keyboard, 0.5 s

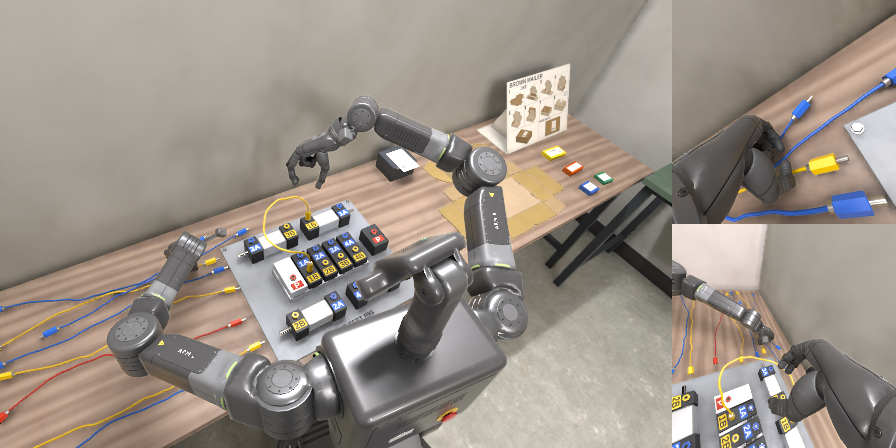R -4 711 739, -7 95 -30, -97 0 23, 44, tips 14 17 125, 24 76 125, 7 76 125, -10 40 66, -21 39 59. L -348 1066 702, 3 100 -3, 65 -5 -76, 5, tips 17 -33 106, 18 -61 107, 6 -44 74, -10 -40 66, -21 -39 60. Base. Camera 1863, 7 76 64, 100 -10 0

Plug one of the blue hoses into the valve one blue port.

L> x5 thumb 0 -5 0 index 0 5 1
